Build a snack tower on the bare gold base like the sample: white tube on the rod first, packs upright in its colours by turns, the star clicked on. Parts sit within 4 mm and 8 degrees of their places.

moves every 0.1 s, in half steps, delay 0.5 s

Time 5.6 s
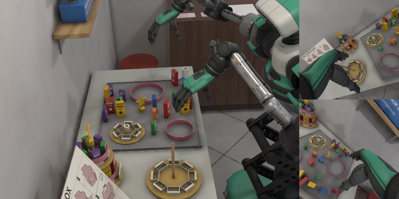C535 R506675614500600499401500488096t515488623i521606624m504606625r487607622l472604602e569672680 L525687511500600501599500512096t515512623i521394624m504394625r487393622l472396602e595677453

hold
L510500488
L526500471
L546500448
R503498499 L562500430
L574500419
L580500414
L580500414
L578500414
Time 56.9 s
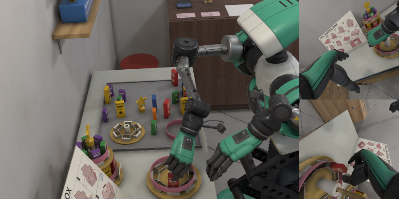C535 R505721469453588506495504400026t515518625i515575625m506544574r490540566l478539559e523672575 L543687434500600500599500514096t515512623i521394624m504394625r487393622l472396602e640677418

R522482629499456497500e499530640
R525496632499454496500e511546638
R523506631501454496500e525550634
R522512629501454496500e536550623
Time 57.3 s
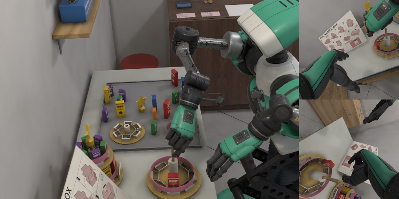C535 R507700476452588501504504400026t515518625i515575625m506544574r490540566l478539559e524663581 L543688434500600500599500514096t515512623i521394624m504394625r487393622l472396602e640677418

R522518629501454496500
R522520629501454496500
R522524629504454495500
R522526629504454495500
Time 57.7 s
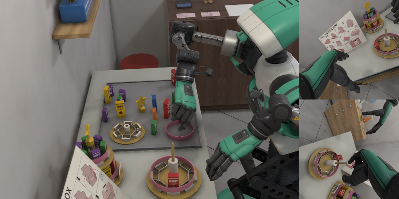C535 R511696502455588485535502406026t515518625i515575625m506544574r490540566l478539559e523668609 L543687434500600500599500514096t515512623i521394624m504394625r487393622l472396602e640678418

R521530626503454497500e569522572
R521532626503454497500e570512564
R521534624504454495500e568508555
R519538624504454495500
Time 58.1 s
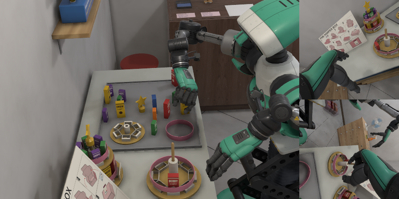C535 R516699528463588472563502423026t515518625i515575625m506544574r490540566l478539559e533679634 L543687434500600500599500514096t515512623i521394624m504394625r487393622l472396602e640677418

R520540622503454497500
R521546620503456497500
R518550615503458497500
R516552595503466497500
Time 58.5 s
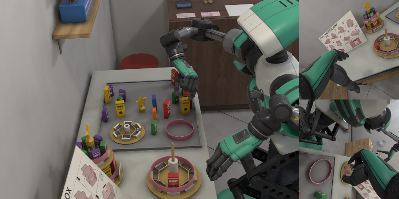C535 R520705554474589462585502447026t515518625i515575625m506544574r490540566l478539559e547684650 L543687434500600500599500514096t515512623i521394624m504394625r487393622l472396602e640677418

R511550564505478497500
R506538533505488497500
R503520511
R501506503
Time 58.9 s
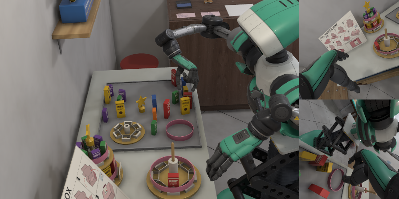C535 R525714579488589457597501477026t515518625i515575625m506544574r490540566l478539559e561685659 L543687434500600500599500514096t515512623i521394624m504394625r487393622l472396602e640677418

hold
R500500500500500500500
R500500500
hold
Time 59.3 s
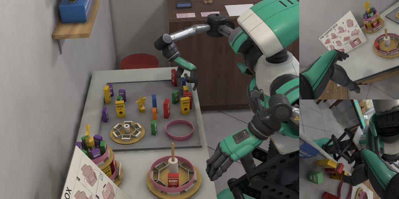C535 R527722591495590457600501491026t515518625i515575625m506544574r490540566l478539559e567685662 L543687434500600500599500514096t515512623i521394624m504394625r487393622l472396602e640677418

R500504500
R499510497
R499516497
R499520497
R500522500
R500522500
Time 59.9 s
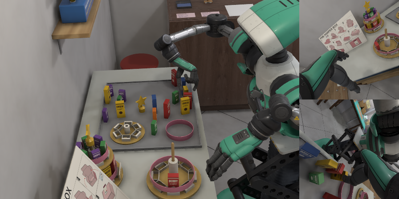C535 R527723591496590457600500491026t515518625i515575625m506544574r490540566l478539559e567685662 L543687434500600500599500514096t515512623i521394624m504394625r487393622l472396602e640677418

R500520500
R500514500
R500508500
hold
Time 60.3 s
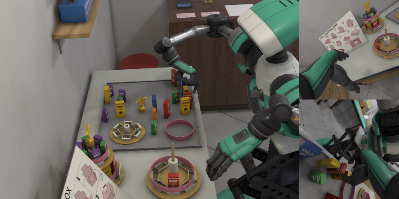C535 R526726590496590457600500491026t515518625i515575625m506544574r490540566l478539559e567685661 L543687434500600500599500514096t515512623i521394624m504394625r487393622l472396602e640677418

hold
hold
Rt504506500i502498501
Ri502496500
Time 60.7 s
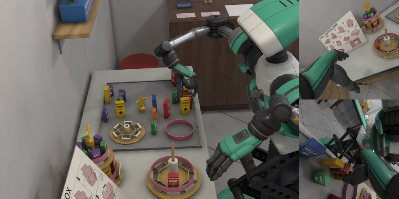C535 R526730590496590457600500491026t515518625i515575625m506544574r490540566l478539560e567686661 L543687434500600500599500514096t515512623i521394624m504394625r487393622l472396602e640677418

Rt503505500i502496500
Ri502495499
Rt500503500
Rt500504499i501495499
Ri501495499
hold
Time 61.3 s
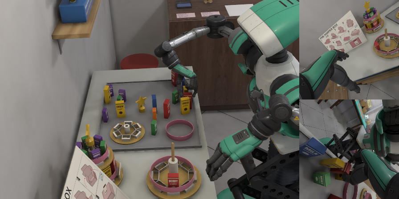C535 R526730590496590457600500491021t518522625i517573626m506544574r490540566l478539559e567686661 L543687434500600500599500514096t515512623i521394624m504394625r487393622l472396602e640677418

Rt501505499
Rt502507499
hold
hold
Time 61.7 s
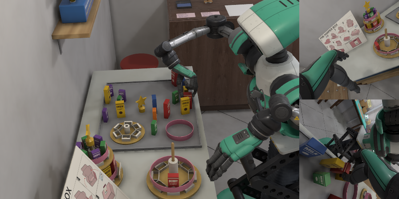C535 R526730590496590457600500491019t518523625i518571625m506544574r490540566l478539559e567686661 L543687434500600500599500514096t515512623i521394624m504394625r487393622l472396602e640677418

R500474500
R500446500
R501414498
R500392494500502500500
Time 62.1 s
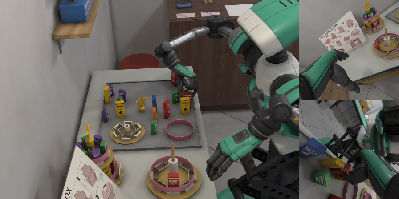C535 R526730590496590457600500491019t519524624i519570625m506544574r490540566l478539559e567686661 L543687434500600500599500514096t515512623i521394624m504394625r487393622l472396602e640677418

R500386475500512500500e476482490
R497394449500522500500e465480485
R496416419500534500500
R495438398498544499500
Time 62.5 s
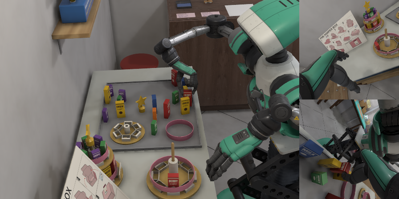C535 R526725590495590457600501491018t520524625i519571625m506544574r490540566l478539560e567685661 L543687434500600500599500514096t515512623i521394624m504394625r487393622l472396602e640677418

R495462383498548499500
R497478379498550499500
R495492377497552501500e453490468
R495502377497554501500
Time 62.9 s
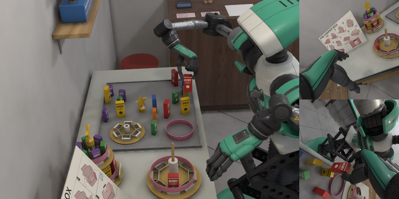C535 R526703585492590458599501483018t520524625i519571625m506544574r490540566l478539560e562682660 L543687434500600500599500514096t515512623i521394624m504394625r487393622l472396602e640677418

R495508377497554501500
R493514376496552501500
R494520374496552501500e441476435
R496524375497552501500e441464422
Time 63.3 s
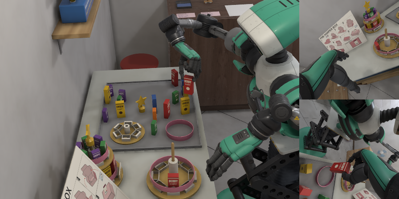C535 R525693563480591463588500452018t520524625i519571625m506544574r490540566l478539560e552681653 L543687434500600500599500514096t515512623i521394624m504394625r487393622l472396602e640677418

R496528375497552503500e443460410
R493534376497552503500e446462393
R493540376497550501500e452464380
R493544378497550501500e461474366
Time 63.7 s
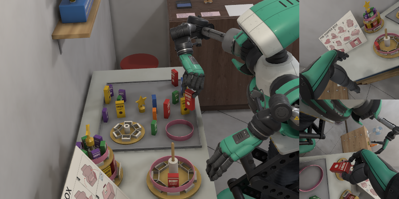C535 R524695538468591474564500423018t520524625i519571625m506544574r490540566l478539560e540678643 L543687434500600500599500514096t515512623i521394624m504394625r487393622l472396602e640677417

R495552385497548503500e472488365
R495556396497542503500e484500371
R496556427497530503500e494508408
R498550460497518503500
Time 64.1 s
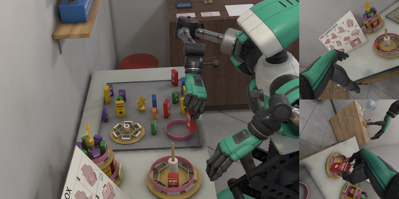C535 R522701513460591487531501405018t520524625i519571625m506544574r490540566l478539560e528670624 L543687434500600500599500514096t515512623i521394624m504394625r487393622l472396602e640678417

R499532485
hold
hold
hold
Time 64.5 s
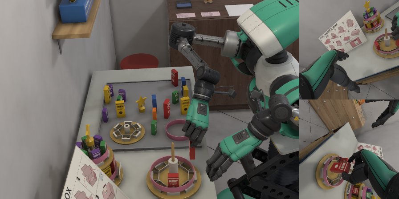C535 R521711489458591501498500400018t520524625i519571625m506544574r490540566l478539560e522667596 L543687434500600500599500514096t515512623i521394624m504394625r487393622l472396602e640677417

R495502503500492500500
R492504506501486503500
R492504506
R497504501500496500500
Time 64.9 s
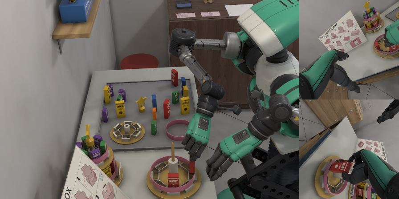C535 R520718484457590503490499401018t520524625i519571625m506544574r490540566l478539560e522669589 L543687434500600500599500514096t515512623i521394624m504394625r487393622l472396602e640677418

R500510500
R503516499
R508518501
R515516500
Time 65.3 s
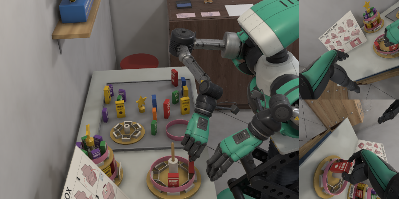C535 R519718485456590502495499400018t520524625i519571625m506544574r490540566l478539560e521669591 L543687434500600500599500514096t515512623i521394624m504394625r487393622l472396602e640677418

R511512499
R504506499
R498506499
R497506501
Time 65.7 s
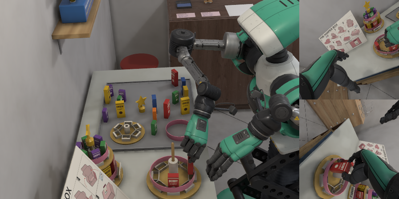C535 R519721485456590501497499400018t520524625i519571625m506544574r490540566l478539560e521671591 L543687434500600500599500514096t515512623i521394624m504394625r487393622l472396602e640677418

R497506501
R499506502
R500510500
R500516500
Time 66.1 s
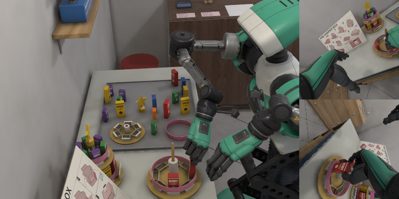C535 R521723485456590501497499400018t520524625i519571625m506544574r490540566l478539560e521672590 L543687434500600500599500514096t515512623i521394624m504394625r487393622l472396602e640677418

R500518500
R500518500
R500512500
hold
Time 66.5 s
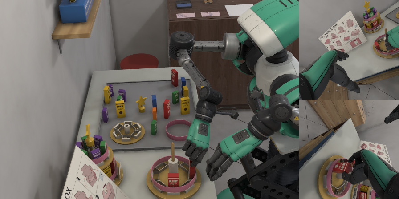C535 R520725485456590501497499400018t520524625i519571625m506544574r490540566l478539560e521673591 L543687434500600500599500514096t515512623i521394624m504394625r487393622l472396602e640677418

hold
hold
R502498501
R502490501
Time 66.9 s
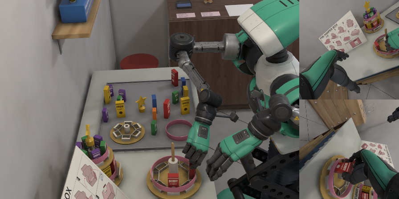C535 R520728485456590501497499400018t519524625i519571625m506544574r490540566l478539560e521675590 L543687434500600500599500514096t515512623i521394624m504394625r487393622l472396602e640677418

R500480500
R500472500
R500470500
R500472500e502480501
hold
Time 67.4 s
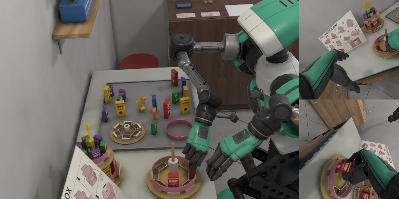C535 R520728485456590501497499400018t519524625i519571625m506544574r490540566l478539560e521675590 L543687434500600500599500514096t515512623i521394624m504394625r487393622l472396602e640677418

R500494500
hold
hold
R502500501500498506500
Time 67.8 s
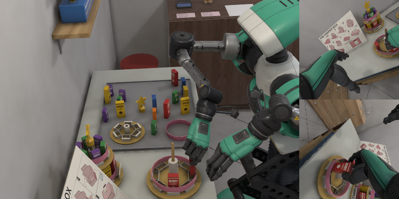C535 R520723485456590501497499400018t520524625i519571625m506544574r490540566l478539560e521673591 L543687434500600500599500514096t515512623i521394624m504394625r487393622l472396602e640677418

R504502499501496511500
R504510499499496508500
R502518501
R499522502
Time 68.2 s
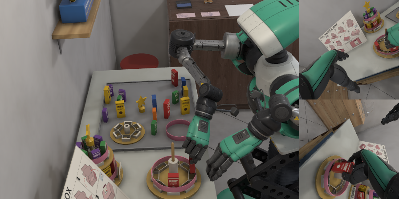C535 R520721485456590501497499400018t520524625i519571625m506544574r490540566l478539560e521671591 L543687434500600500599500514096t515512623i521394624m504394625r487393622l472396602e640677418

R500520500
R500518500
R500514500
R500514500
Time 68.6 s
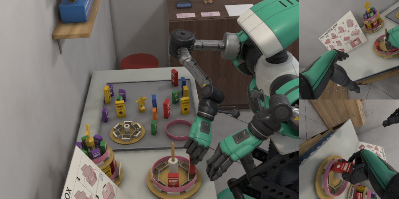C535 R521723484452588500499499400018t520524625i519571625m506544574r490540566l478539560e521671590 L543687434500600500599500514096t515512623i521394624m504394625r487393622l472396602e640677418

R502518501
R502518501
R500516500
R500510500
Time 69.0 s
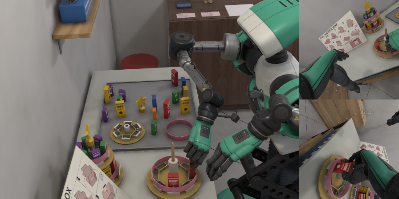C535 R521727484452588500499499400018t520524625i519571625m506544574r490540566l478539560e521673590 L543687434500600500599500514096t515512623i521394624m504394625r487393622l472396602e640677418

hold
hold
Rt499500500i500496499
Ri500499500
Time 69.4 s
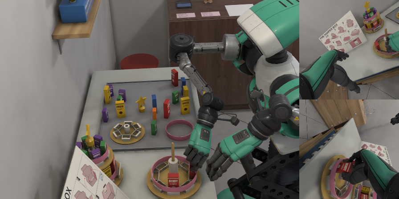C535 R521730485452588500499499400018t520524625i519571625m506544574r490540566l478539560e521675590 L543687434500600500599500514096t515512623i521394624m504394625r487393622l472396602e640677418

Rt500499500i500501500
Ri500502500
Rt500499500i500502500
R500498500t500498500i500502500
hold
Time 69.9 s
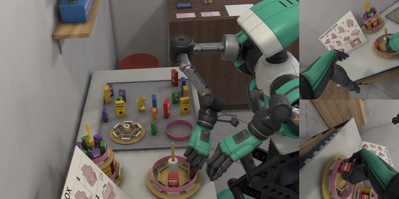C535 R521731485452588500499499400018t520524625i519571625m506544574r490540566l478539560e520676590 L543687434500600500599500514096t515512623i521394624m504394625r487393622l472396602e640677418

Rt499496500i499501500
R500498500t498497500i498500500
R500496500t497498500i497501500
R500490500t497499500i497501500
R500470500e503476499
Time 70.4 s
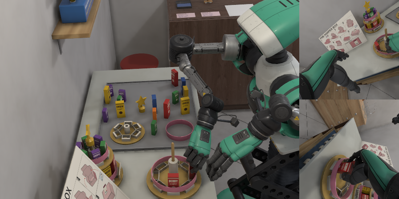C535 R521731484452588500499499400022t519522625i519574625m506544574r490540566l478539560e520676590 L543687434500600500599500514096t515512623i521394624m504394625r487393622l472396602e640677418

R499446502
R488430517
R473428540501498498500
R450442570500498494500
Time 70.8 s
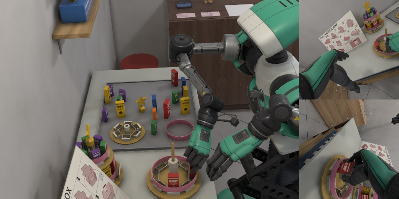C535 R520731484452588500499499400025t517519625i517575625m506544574r490540566l478539560e520676590 L543687434500600500599500514096t515512623i521394624m504394625r487393622l472396602e640677418

R434460594501498492500
R426476607501498490500
R424484608501496490500e529510606
R424492608501496490500e534514597
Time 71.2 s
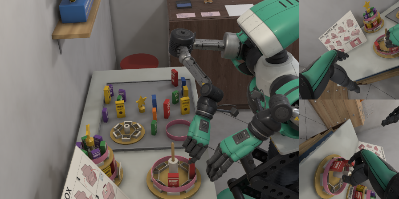C535 R519720487452588499499499400026t516518625i515575625m506544574r490540566l478539560e521670592 L543687434500600500599500514096t515512623i521394624m504394625r487393622l472396602e640678417

R424494608501498490500e536518585
R424498608501498490500e536522572
R424500608501496490500e534522559
R424504608503496490500e529522547
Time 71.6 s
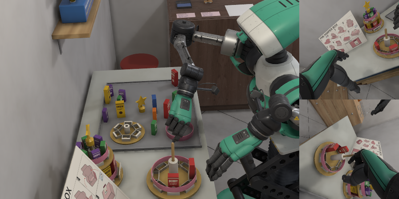C535 R506712506457590498501499400026t516518625i515575625m506544574r490540566l478539560e524669612 L543687434500600500599500514096t515512623i521394624m504394625r487393622l472396602e640678418

R424506608502496492500e526520538
R424508608501496492500e522516530
R424508608501498490500
R426514609503498490500
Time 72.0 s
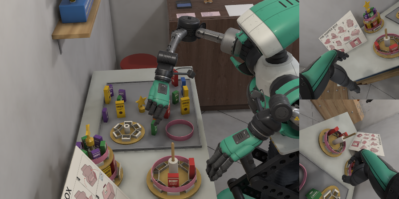C535 R490711528464593497503499400026t516518625i515575625m506544574r490540566l478539560e531673631 L543687434500600500599500514096t515512623i521394624m504394625r487393622l472396602e640678418

R426516607502496492500
R427524603502496492500
R432530596502498492500
R450536572502498494500e483506480
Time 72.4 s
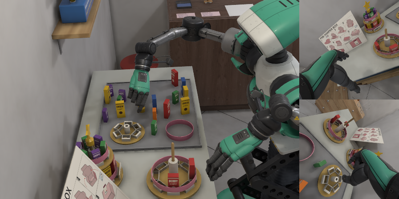C535 R474712551470595496506498400026t516518625i515575625m506544574r490540566l478539560e537677639 L543687434500600500599500514096t515512623i521394624m504394625r487393622l472396602e640677418

R470536543501498496500
R486524519
hold
hold
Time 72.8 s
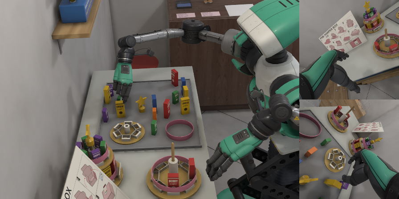C535 R458716573476597497508499400026t516518625i515575625m506544574r490540566l478539560e537681640 L543687434500600500599500514096t515512623i521394624m504394625r487393622l472396602e640678418

hold
R502504501t500504499i500498500
R502510501500502500500t500506499i500493500
R500516500i500491500
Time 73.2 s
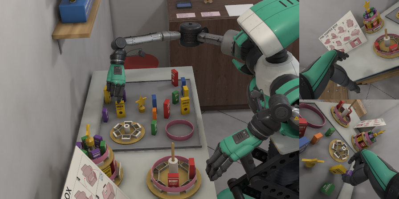C535 R453722581479598497510499400026t516518625i515575625m506544574r490540566l478539560e534682636 L543687434500600500599500514096t515512623i521394624m504394625r487393622l472396602e640677418

R500520500t499503500i499496500
R500522500t499502500i499496500
R500520500t500502500i500498500
R500516500t500503500
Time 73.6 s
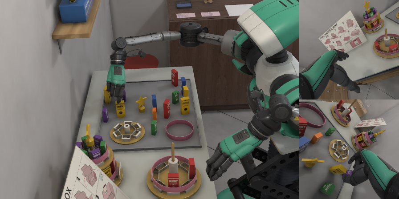C535 R453723581479598497509499400024t516520624i515574625m506544574r490540566l478539560e534683636 L543687434500600500599500514096t515512623i521394624m504394625r487393622l472396602e640677418

R500512500t500499500
Rt500504500i500494499m500500499r500500499l500500499
R500502500t500501500i500499500m500500501r500500501l501500500
Rt500502500i500498500m500500501r500500501
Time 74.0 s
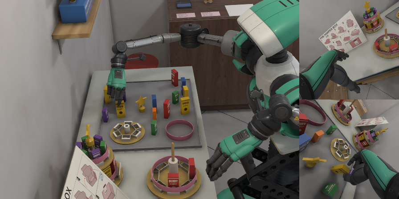C535 R453727581479598497509499400016t515525624i515567625m506544574r490540566l478539560e534684637 L543687434500600500599500514096t515512623i521394624m504394625r487393622l472396602e640677418

Ri500503500m500500501r500500501
Rt502503501i501498500
Ri502495499
Rt503503501i502495499
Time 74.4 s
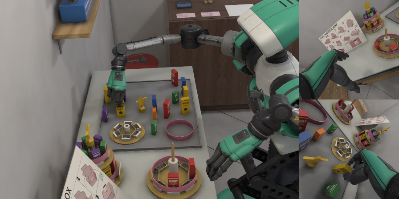C535 R453729581479598497508499400012t515527624i515564625m506544573r490540565l478539559e534685637 L543687434500600500599500514096t515512623i521394624m504394625r487393622l472396602e640677418

Rt502504500i502495499
Rt502507499i501495498
Rt502509499i501495499
Rt502509498
hold
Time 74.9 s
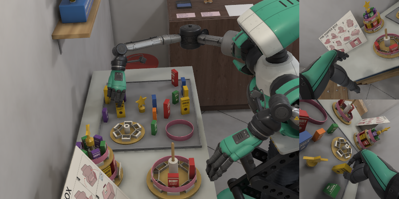C535 R453729581479598497508499400009t517529625i516563625m506544574r490540566l479539559e534685637 L543687434500600500599500514096t515512623i521394624m504394625r487393622l472396602e640677418

Rt501506499
Rt501505499i501494498
hold
hold
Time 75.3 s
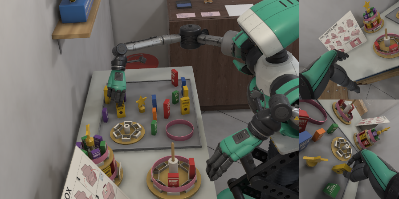C535 R453729581479598497508499400006t518531625i518560624m506544574r490540566l479539559e534685637 L543687434500600500599500514096t515512623i521394624m504394625r487393622l472396602e640677418

R509476497
R526450490500496500500
R557434474500492500500
R587434458500488500500e530474537
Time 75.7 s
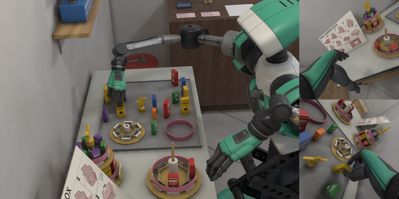C535 R453729581479598497508499400005t519533625i518561625m506544574r490540566l479539559e534685637 L543687434500600500599500514096t515512623i521394624m504394625r487393622l472396602e640677418

R603440447500486500500e534476538
R607448440500484500500e525480527
R606454431501484498500e516488516
R602456423499482497500e505486504
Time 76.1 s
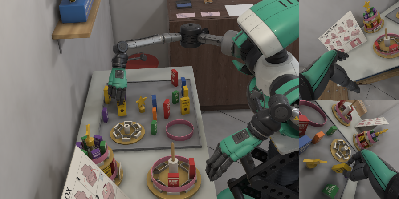C535 R455725580479598497509499400005t519532625i519561625m506544574r490540566l479539560e536684638 L543687434500600500599500514096t515512623i521394624m504394625r487393622l472396602e640677418

R598460416499482497500e495484494
R592464410499482497500e481482479
R584466401501480498500e467482464
R576468394501480498500e459478451
